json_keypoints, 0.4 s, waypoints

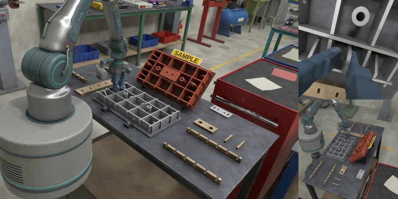R 495 19 46, 1 0 -100, -97 26 -1, 15. Base. Camera -545 -656 692, 80 36 -49, 47 -88 12
{"arm": {"points": [493.8, 19.2, 166.4, 511.5, 14.8, 46.5, 477.7, 23.8, 46.3]}, "base": [0.0, 0.0, 0.000]}

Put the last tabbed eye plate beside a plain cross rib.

{"arm": {"points": [500.8, 24.7, 261.5, 518.7, 20.4, 141.6, 484.9, 29.5, 141.4]}, "base": [0.0, 0.2, 0.000]}
